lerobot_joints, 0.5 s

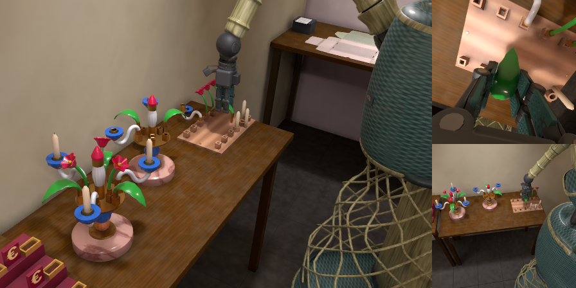R joints 138 20 11 119 -45 -29 59, 632 -235 123, -3 4 -100, -38 -93 -2, 32. Torso joints 664. Base. Camera 726 1263 885, -4 -85 -53, -100 0 8
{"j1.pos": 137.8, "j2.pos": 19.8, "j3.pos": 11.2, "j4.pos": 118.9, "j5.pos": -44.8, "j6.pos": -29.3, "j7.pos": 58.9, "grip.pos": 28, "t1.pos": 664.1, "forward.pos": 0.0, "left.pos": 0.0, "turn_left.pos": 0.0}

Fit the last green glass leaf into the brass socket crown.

{"j1.pos": 141.0, "j2.pos": 22.9, "j3.pos": 20.8, "j4.pos": 115.6, "j5.pos": -46.3, "j6.pos": -43.0, "j7.pos": 42.7, "grip.pos": 1, "t1.pos": 662.7, "forward.pos": 0.0, "left.pos": 0.0, "turn_left.pos": 0.0}
